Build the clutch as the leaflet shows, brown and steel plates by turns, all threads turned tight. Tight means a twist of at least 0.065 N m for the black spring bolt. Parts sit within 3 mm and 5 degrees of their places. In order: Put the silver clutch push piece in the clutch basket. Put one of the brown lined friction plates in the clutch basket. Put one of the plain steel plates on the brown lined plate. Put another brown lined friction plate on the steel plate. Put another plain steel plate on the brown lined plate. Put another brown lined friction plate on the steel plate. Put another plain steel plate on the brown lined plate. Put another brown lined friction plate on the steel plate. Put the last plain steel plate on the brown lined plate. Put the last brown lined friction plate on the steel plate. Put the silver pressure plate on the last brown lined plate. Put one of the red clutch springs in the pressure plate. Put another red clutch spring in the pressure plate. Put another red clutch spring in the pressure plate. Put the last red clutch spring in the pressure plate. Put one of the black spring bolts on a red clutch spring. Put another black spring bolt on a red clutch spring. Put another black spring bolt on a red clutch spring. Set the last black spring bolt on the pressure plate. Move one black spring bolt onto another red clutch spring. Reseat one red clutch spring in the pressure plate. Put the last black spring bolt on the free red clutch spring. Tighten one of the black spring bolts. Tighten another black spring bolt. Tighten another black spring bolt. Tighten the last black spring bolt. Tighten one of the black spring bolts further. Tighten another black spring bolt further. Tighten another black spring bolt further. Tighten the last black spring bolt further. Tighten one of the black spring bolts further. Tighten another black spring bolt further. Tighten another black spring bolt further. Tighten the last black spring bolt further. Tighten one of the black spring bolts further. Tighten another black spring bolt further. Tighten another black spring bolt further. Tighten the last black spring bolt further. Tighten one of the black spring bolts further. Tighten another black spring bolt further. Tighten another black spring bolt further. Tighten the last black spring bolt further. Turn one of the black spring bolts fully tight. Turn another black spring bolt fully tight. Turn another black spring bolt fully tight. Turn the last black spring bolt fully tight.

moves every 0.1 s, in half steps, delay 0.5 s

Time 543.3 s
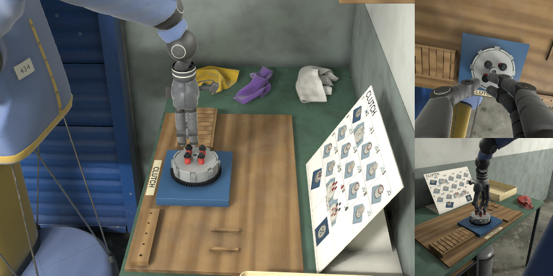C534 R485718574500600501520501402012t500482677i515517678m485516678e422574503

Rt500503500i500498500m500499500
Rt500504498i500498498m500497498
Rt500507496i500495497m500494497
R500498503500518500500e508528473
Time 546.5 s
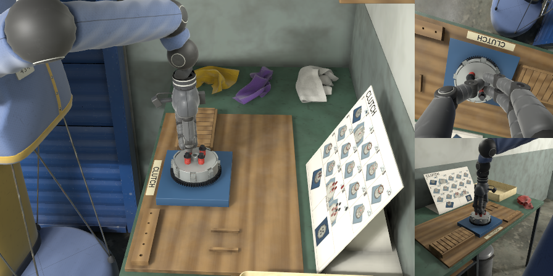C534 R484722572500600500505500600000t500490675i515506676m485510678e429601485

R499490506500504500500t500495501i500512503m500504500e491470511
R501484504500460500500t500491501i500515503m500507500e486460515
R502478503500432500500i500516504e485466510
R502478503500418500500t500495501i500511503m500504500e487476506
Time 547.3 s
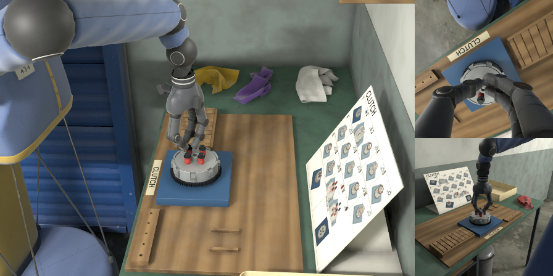C534 R484720572499600500545500589010t500483676i515516677m485516678e428597487

R502498503498414501500
R501502504499414498500e500494507
R501504504499412498500
R501510504500412500500
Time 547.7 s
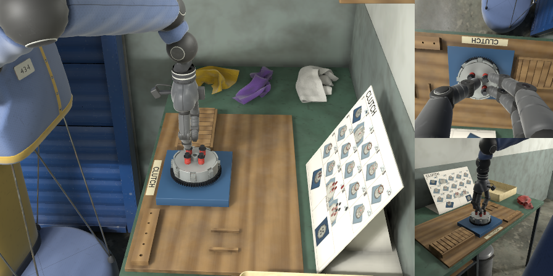C534 R485718572500600500491500600013t500482677i515517678m485517678e426593488

R501514504500414500500t500505500i500495500m500496500e505498507
R501516504500414500500e504492509
R499510506499422498500t500505500i500495500m500496500
R499504506499452498500t500505500i500494500m500495500
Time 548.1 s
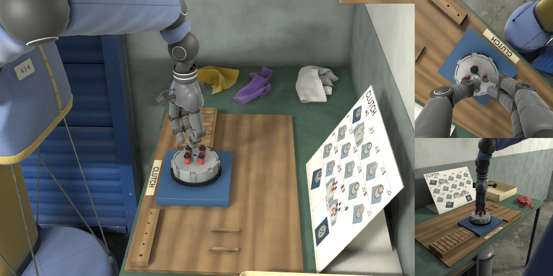C534 R485718572500600500434500575012t500482677i515517678m485517678e426592490

Rt500505500i500495500
R498498501500498500500t500501500i500495500m500495500
Rt500501499i500498499m500499500
Rt500505498i500495498m500497499
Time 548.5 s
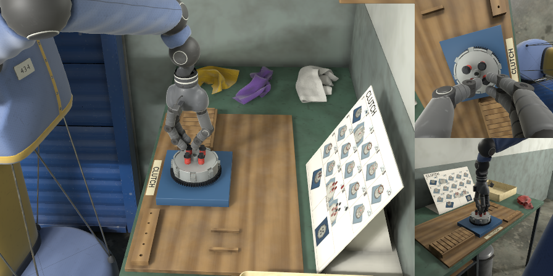C534 R486722573500600500403500525004t500486677i515512678m485514678e427590492

Rt500510496i500493496m500494497
R498504501t500511495i500492496m500493496
R498508501500506500500i500491496m500492496
R497506502500532500500t500511495
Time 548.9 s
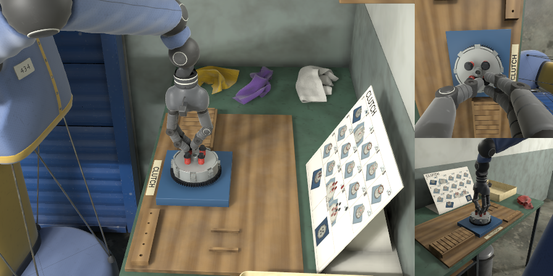C534 R486722573500600500401500517000t500488677i515509679m485510678e427590492

R496506501500558500500t500511495i500491496m500492497e504518492
R496506501500572500500
R496506501500568500500
R497504502500542500500
R497504502500518500500
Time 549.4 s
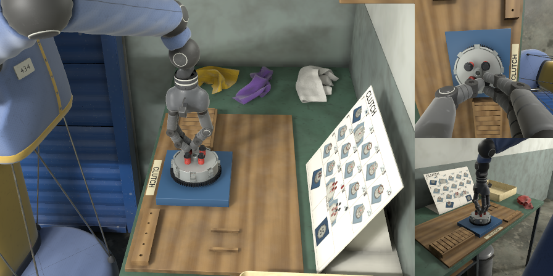C534 R486723573500600500403500525000t500490676i515507678m485510677e428591491

hold
hold
Ri500495497
Rt500506497i500499499m500495498
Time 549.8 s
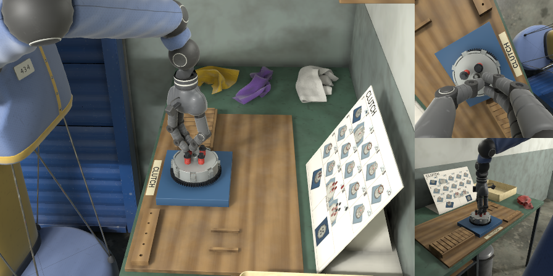C534 R486723572500600500422500562000t500490676i515505677m485511677e428594490

R498502504t500497500i500507501m500502500
R496498505t500492501i500512502m500506501
R496480505t500492501i500513502m500507501e494488502
R497460502t500493500i500514502m500507501e484478501
R494440495500506500500t500498500i500506501e470472492
R486432480500514500500t500497500i500504500m500504500e457474481
R475434449500532500500t500489500i500510500m500511500e437480456
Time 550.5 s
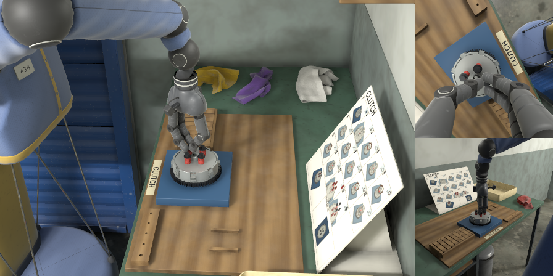C534 R486723572500600500423500564000t500487676i515506676m485512677e428594490

R459442421500548500500t500482500i500517500m500517500e420494434
R450446401500560500500e403502421
R447448396501564502500e399506424
R448448397500564503500e398508430
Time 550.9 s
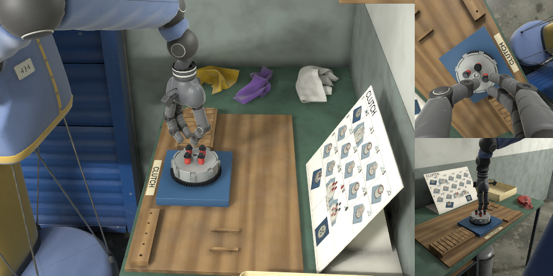C534 R484712570500600500426500567015t500481677i515519678m485518678e422588488

R450450403498562501500e404508443
R456458416498554501500e407488465
R462464429498546501500e419482478
R471470445497536502500e441492482
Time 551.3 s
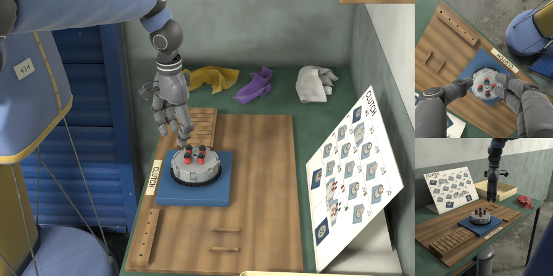C534 R475701551501600501458500591048t500464677i515535678m485534678e402587473

R479478463498524501500e464504484
R489488481498514501500
R497494495
hold
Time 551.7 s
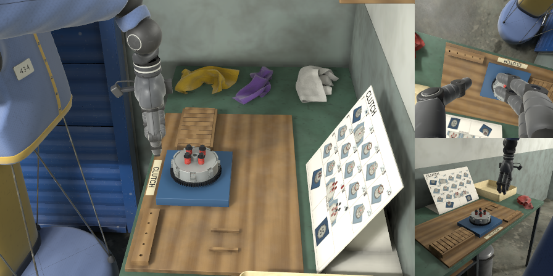C534 R466693533501600501496499600050t500463677i515536678m485535678e382586465

hold
hold
hold
hold
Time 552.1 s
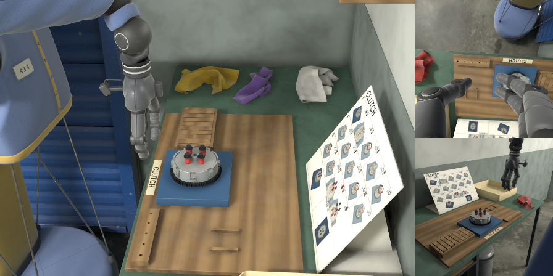C534 R463690527500600500508500600050t500463677i515536678m485535678e377586463

hold
hold
hold
hold
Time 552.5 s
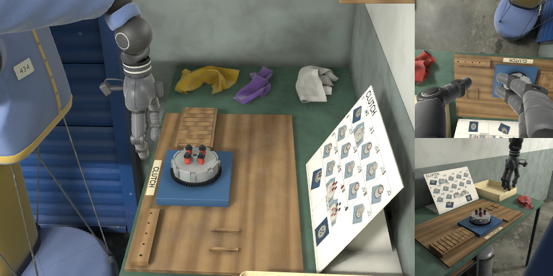C534 R463690527500600500508500600050t500463677i515536678m485535678e377586463

hold
hold
hold
hold
